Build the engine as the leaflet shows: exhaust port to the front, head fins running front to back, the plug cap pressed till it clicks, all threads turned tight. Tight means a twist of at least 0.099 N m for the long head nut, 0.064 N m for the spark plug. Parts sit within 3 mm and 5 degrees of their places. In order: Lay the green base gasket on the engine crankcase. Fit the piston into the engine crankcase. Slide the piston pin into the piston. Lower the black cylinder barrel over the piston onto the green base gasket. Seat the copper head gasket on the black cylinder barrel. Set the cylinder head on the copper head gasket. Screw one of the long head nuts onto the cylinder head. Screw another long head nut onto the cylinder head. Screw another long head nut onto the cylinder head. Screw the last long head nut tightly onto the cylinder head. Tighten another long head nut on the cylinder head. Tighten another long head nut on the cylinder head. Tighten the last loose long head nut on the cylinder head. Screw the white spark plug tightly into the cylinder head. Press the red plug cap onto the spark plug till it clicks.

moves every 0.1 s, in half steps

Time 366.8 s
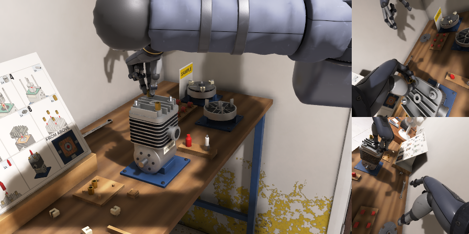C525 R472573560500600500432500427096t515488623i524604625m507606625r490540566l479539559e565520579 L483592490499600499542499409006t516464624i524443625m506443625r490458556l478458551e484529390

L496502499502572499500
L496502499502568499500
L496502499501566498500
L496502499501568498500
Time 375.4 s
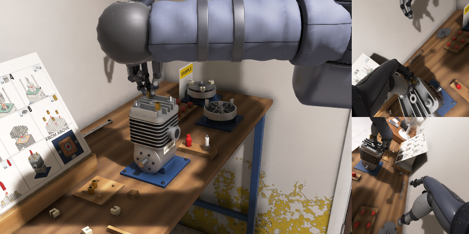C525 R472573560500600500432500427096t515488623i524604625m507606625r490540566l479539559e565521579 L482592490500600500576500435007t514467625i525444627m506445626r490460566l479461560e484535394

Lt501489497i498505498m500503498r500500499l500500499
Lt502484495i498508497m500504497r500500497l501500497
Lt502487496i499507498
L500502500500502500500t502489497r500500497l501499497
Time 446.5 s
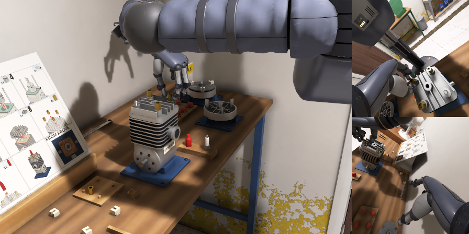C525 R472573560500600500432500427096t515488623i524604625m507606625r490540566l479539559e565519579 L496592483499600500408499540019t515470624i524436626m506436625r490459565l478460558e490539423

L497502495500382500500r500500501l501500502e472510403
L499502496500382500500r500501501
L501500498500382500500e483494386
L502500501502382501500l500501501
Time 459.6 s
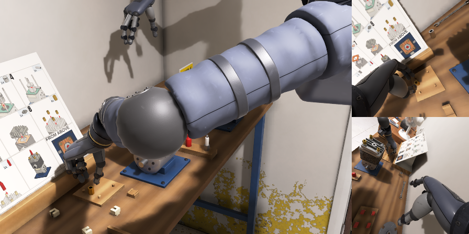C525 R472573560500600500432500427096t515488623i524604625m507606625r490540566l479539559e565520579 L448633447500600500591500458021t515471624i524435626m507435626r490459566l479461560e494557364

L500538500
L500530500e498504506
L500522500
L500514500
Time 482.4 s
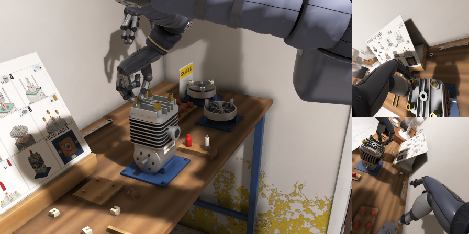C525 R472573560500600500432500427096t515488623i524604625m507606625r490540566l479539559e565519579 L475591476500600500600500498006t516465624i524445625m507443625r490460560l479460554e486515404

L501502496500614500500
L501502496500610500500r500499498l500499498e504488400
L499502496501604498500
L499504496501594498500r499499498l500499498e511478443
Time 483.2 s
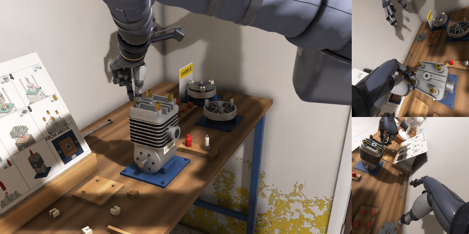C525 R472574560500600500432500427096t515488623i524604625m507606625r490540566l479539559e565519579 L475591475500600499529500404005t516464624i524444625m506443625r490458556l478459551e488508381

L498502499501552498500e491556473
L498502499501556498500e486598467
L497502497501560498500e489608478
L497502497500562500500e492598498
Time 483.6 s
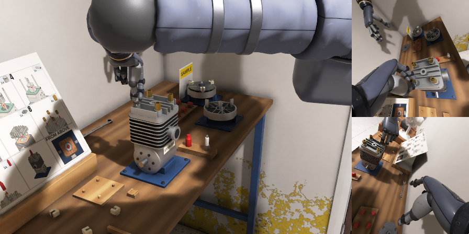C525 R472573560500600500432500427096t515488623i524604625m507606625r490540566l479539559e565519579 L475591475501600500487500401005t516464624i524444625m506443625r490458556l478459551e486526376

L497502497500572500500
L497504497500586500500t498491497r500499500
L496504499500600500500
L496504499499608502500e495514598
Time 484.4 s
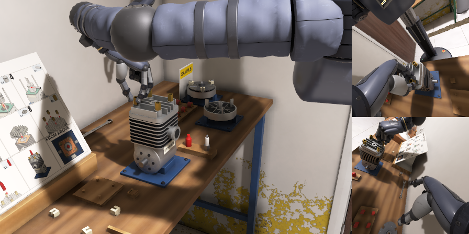C525 R472573560500600500432500427096t515488623i524604625m507606625r490540566l479539559e565519579 L475592476500600501400500507005t515464624i524445625m506442625r490457556l478459551e486538411

L498502501499616502500e527482598
Re502500501 L499502502498616501500e526462581
L499502502497594503500e519452555
L500502500497550503500
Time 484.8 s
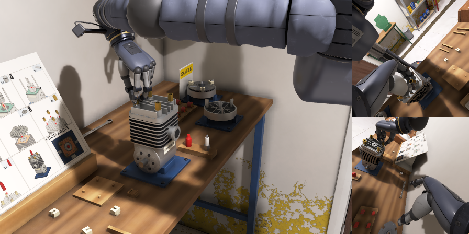C525 R472574560500600500432500427096t515488623i524604625m507606625r490540566l479539559e565519579 L475591476500600500431500572005t515464624i524445625m506443625r490457556l478459551e491533427

hold
Lt501490497
hold
hold
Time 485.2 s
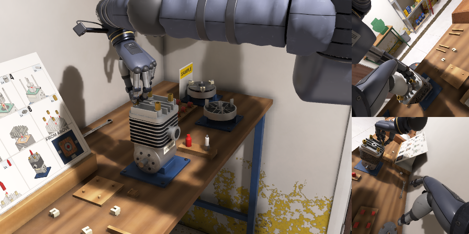C525 R472573560500600500432500427096t515488623i524604625m507606625r490540566l479539559e565519579 L475592476500600500432500574005t515464624i524445625m506443625r490457556l478459551e492532428

L498502499500500500500
hold
hold
hold
L500502500
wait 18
Lt501492498i499503499m500506498
Lt500497499i500501499m500502499
Lt500501500i500499500m500499500
Lt500502500i500498500m500498500
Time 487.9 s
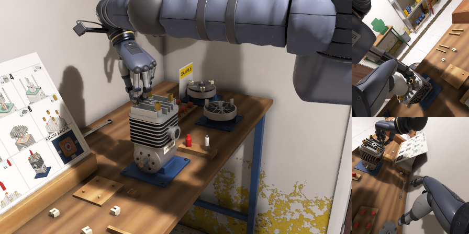C525 R472573560500600500432500427096t515488623i524604625m507606625r490540566l479539559e565519579 L475591476500600500432500574008t515465624i524444625m506441626r490457556l478459551e492532428

Lt500503500i500497500m500497500
Lt500504500i500496500m500496500
Lt500503500
L500502500i500495500r500501504l501502502
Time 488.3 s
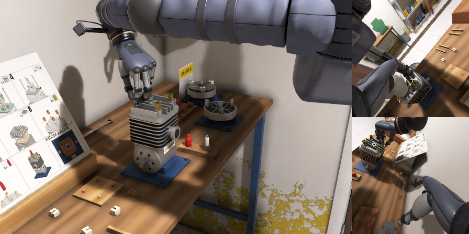C525 R472573560500600500432500427096t515488623i524604625m507606625r490540566l479539559e565519579 L475592476500600500432500574016t514469624i524440625m506437626r490457556l478459551e492532428

Ll501502505
Lr500503504l500501504
L500502500500492500500r500501505l500500503
L500502500500452500500r500501505l500500502
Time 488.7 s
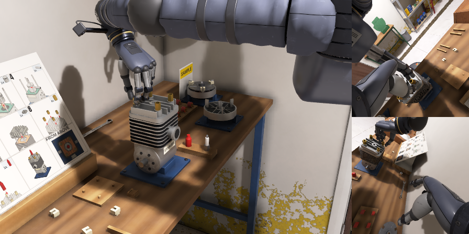C525 R472573560500600500432500427096t515488623i524604625m507606625r490540566l479539559e565519579 L475591476500600500428500569017t515469624i524437625m506437626r490460563l478461556e492532428

L499502498500410500500r500499503e483506454
L497502495500390500500r500500502l500500502
L499502496502384501500
L501504496502384501500r500500501l501500502e473500383
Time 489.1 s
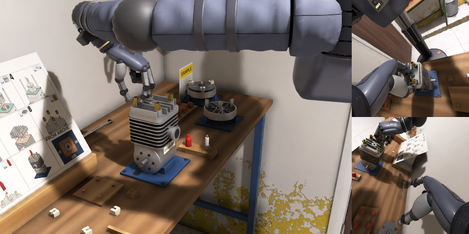C525 R472574560500600500432500427096t515488623i524604625m507606625r490540566l479539559e565519579 L474592476499600499400499495018t515469624i524437625m506437626r490460565l478461558e487535414

L501500498502384501500r500500501
L502500499502384499500e490488375
Re500498500 L502500499502384499500l500500501
Re498502499 L501502498502390501500e505468398
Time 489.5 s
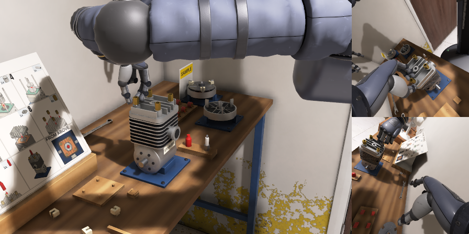C525 R472574560500600500432500427096t515488623i524604625m507606625r490540566l479539559e565519579 L474592475500600499438499422018t515469624i524437625m506437626r490460566l479461559e484533389

L502502499502396501500
L502498501502412501500e510442447
L504500501502432501500e511428476
L502500501502442501500e512418495
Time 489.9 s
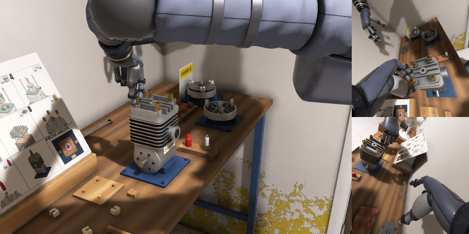C525 R472573560500600500432500427096t515488623i524604625m507606625r490540566l479539559e565519579 L475592475500600499493499400018t515469624i524437625m506437626r490460566l478461560e486522378

L502502501502442501500
L502502501500446500500
L502502499501450498500e510452515
L502502501501450498500e502494501
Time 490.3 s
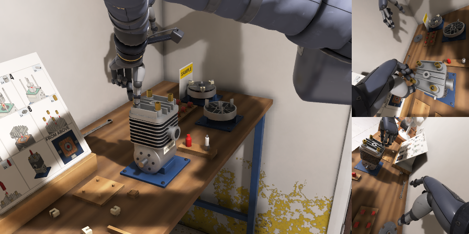C525 R473573560500600500432500427096t515488623i524604625m507606625r490540566l479539559e565519579 L475592475500600500532500405018t515469624i524437625m506437626r490460566l478461560e489507382

L500502500500450500500
L498502499500450500500
L499502502500436500500
L501502502500416500500
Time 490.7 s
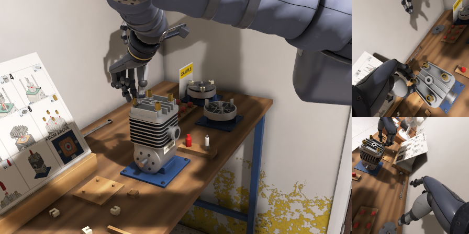C525 R472573560500600500432500427096t515488623i524604625m507606625r490540566l479539559e565519579 L475592475501600500569499428018t515469624i524437625m506437626r490460566l478461560e488510383

L501502502500402500500
L501502502500392500500e496500584
L499502502498386501500
L501502502498384501500e507506605
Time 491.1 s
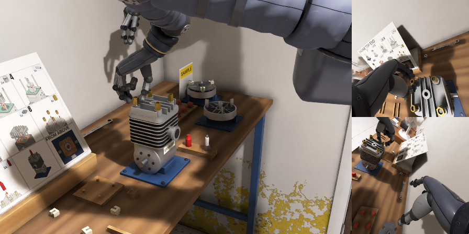C525 R472573560500600500432500427096t515488623i524604625m507606625r490540566l479539559e565519579 L475592476500600500600500500018t515469624i524437625m506437626r490460566l478461560e486513399

L502504501498384499500
L502502501498384499500e514524589
L502504501498406499500
L502502501500452500500
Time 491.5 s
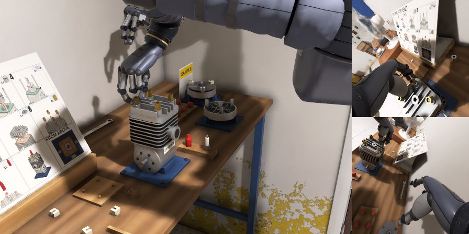C525 R472574560500600500432500427096t515488623i524604625m507606625r490540566l479539559e565519579 L475592476500600500574500567018t515469624i524437625m506437626r490460566l478461560e489518417

L502502499501486498500
hold
hold
hold
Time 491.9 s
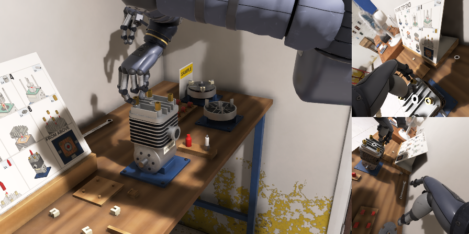C525 R472573560500600500432500427096t515488623i524604625m507606625r490540566l479539559e565519579 L475592476500600500573500568018t515469624i524437625m506437626r490460566l478461560e489519418

Lt500498500i499501500m501503499
Lt500496500i499504500m501505499
Lm500505500
Lt500496500i500504500m500504500
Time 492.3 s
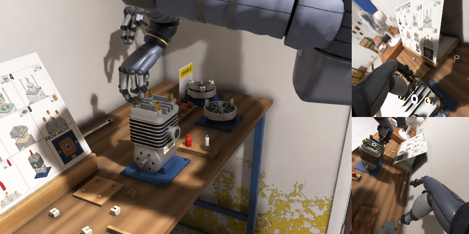C525 R472573560500600500432500427096t515488623i524604625m507606625r490540566l479539559e565519579 L475592476500600500573500568010t515466624i523440625m506442625r490460566l478461560e489519418

Lt500496500i500504500m500504500
Lt500501500i500504500m500505500
Li500499500m500505500
Lt501495499i500502499m500501499
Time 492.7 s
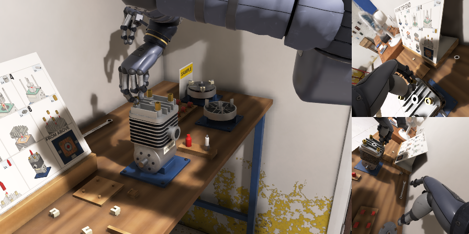C525 R472573560500600500432500427096t515488623i524604625m507606625r490540566l479539559e565519579 L475592476500600500573500568009t515467624i524442625m506445626r490460566l478461560e489519418

Lt501490498i499504499m500502498r500500497l501500498
Lt501491498
L500502500500504500500m499503498r500500497l501500497
L498504499500538500500t501492497i499505498m499504498r500500497l501500497
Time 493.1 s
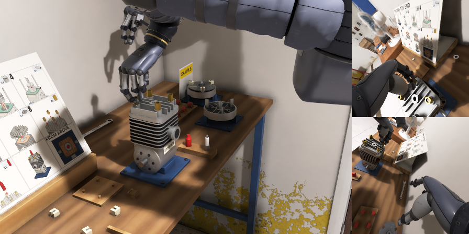C525 R472573560500600500432500427096t515488623i524604625m507606625r490540566l479539559e565519579 L475592476501600500576500565006t515464624i524442626m506445625r490460563l479461557e489519417

L499504498500584500500r500500497e492468446
L499502498500608500500t501491498i499505498r500500497l500500498
L499502498502614501500t500490497i499505498r500500497l500500498e492470407
L499502498502614501500t499489497i499506498l500500498
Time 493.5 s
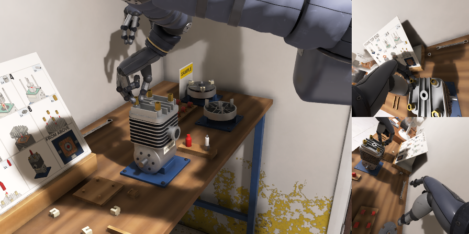C525 R473573560500600500432500427096t515488623i524604625m507606625r490540566l479539559e565519579 L475592476500600500600500492004t516464624i523442625m505446624r490460560l479461554e487513403

L499502498500614500500t499489496r500499497l500499498e500484399
L499502498500610500500l500499498
L499502498502602501500e509488422
L499502498502588501500e512474454
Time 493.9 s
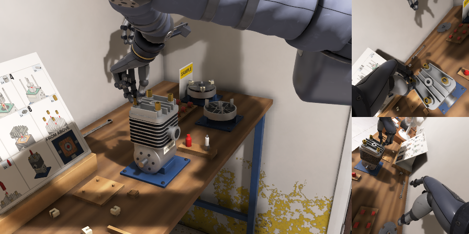C525 R472573560500600500432500427096t515488623i524604625m507606625r490540566l479539559e565519579 L475592475500600499564500423004t516462624i524442625m505445625r490459557l479460552e487512384

L498502499501568498500t498491497i498507497m500504498r500499499l500499499
L498502499501554498500e509470496
L498502499502550501500e504488493
L498502499502550501500t498490497i499508498r499498499e496528478
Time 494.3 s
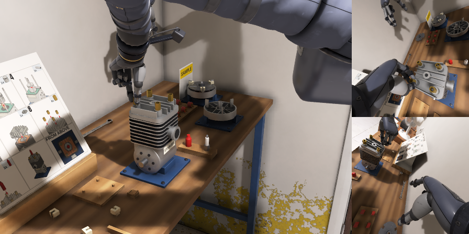C525 R472573560500600500432500427096t515488623i524604625m507606625r490540566l479539559e565519579 L475592475500600500528500404004t516463624i523442625m505446624r490458556l478459551e489507382

L498502499500554500500e488574468
L498502499500558500500e486606465
L498502499500560500500e490606483
L498502499500564500500
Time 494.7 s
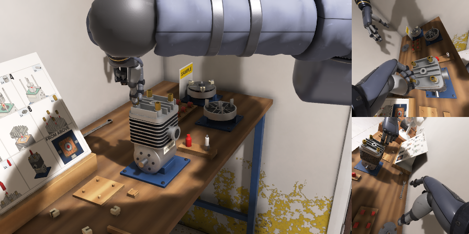C525 R472574560500600500432500427096t515488623i524604625m507606625r490540566l479539559e565519579 L475592475500600500486500401004t515462624i524443626m505445625r490457556l478459551e486527376

L498502499500576500500
L500502500499590502500
L500504500499602502500t498490496i498508496m501506498
L500504500500610500500e495516602
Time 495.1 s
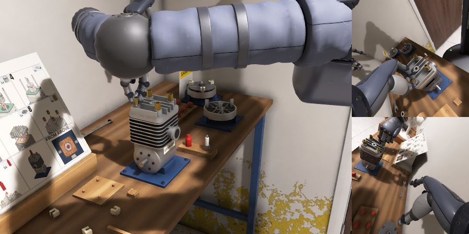C525 R472573560500600500432500427096t515488623i524604625m507606625r490540566l479539559e565520579 L474592476500600500426500433004t515463624i524443625m506445625r490457556l478459551e485538387

L500502500500614500500i498508497m500505499
L501504498500616500500m500504499e509490620
L501502498499616502500
L501502498499616502500
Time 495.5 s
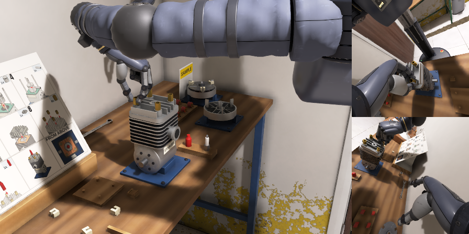C525 R472574560500600500432500427096t515488623i524604625m507606625r490540566l479539559e565520579 L475592476500600501401500512004t515463624i524443625m506445625r490457556l478459551e486538412

L501502498498616501500e527482592
L501502498498614501500e524464573
L499502498498584501500
L499502498500540500500
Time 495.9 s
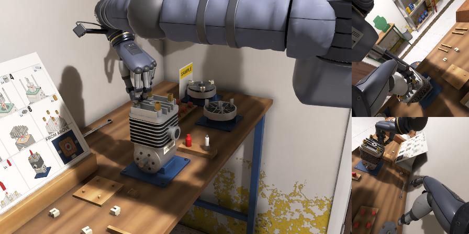C525 R473574560500600500432500427096t515488623i524604625m507606625r490540566l479539559e565520579 L475592476500600500431500573004t515463624i524444625m506445625r490457556l478459551e491534427

L499502498500510500500
hold
hold
L499502498
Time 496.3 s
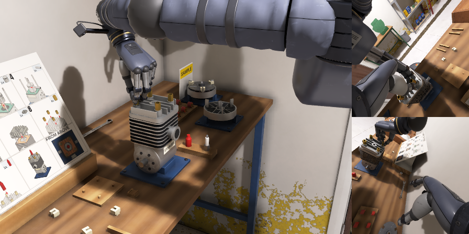C525 R472573560500600500432500427096t515488623i524604625m507606625r490540566l479539559e565520579 L475592476500600500433500574004t514463624i524444625m506445626r490457556l478459551e491533428

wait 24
Lt500493498i499505498m500502499
Lt500499500i500501500m500501500
Lt500501500i500499500m500499500
Lt500502500i500497500m500497500
Lt500503500i500496500m500496500
Lt500505500i500495500m500492500r500501501l500501501
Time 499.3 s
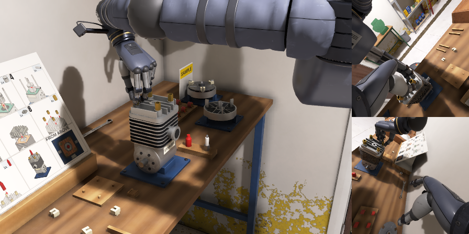C525 R472573560500600500432500427096t515488623i524604625m507606625r490540566l479539559e565520579 L475592476500600500432500574011t514467624i524440625m506441626r490457556l478459551e491533428

Lm500492500r500501502l501502503
Lt501502500r500502506l501502505
Li499499500m500499500r500501504
Lr500501507
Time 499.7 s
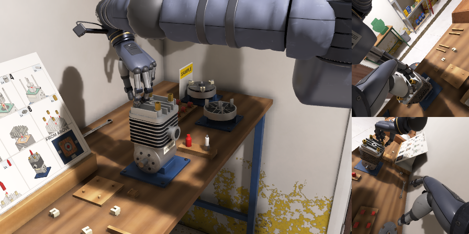C525 R472573560500600500432500427096t515488623i524604625m507606625r490540566l479539559e565520579 L475592476500600500432500574019t515470624i524437625m506435626r490459561l479461556e491533428

L500502500500482500500l500500502
L500502500500438500500r500501503e490500477
L499504498502402501500r500500502l500500502
L497502495502386501500r500500501e470504418
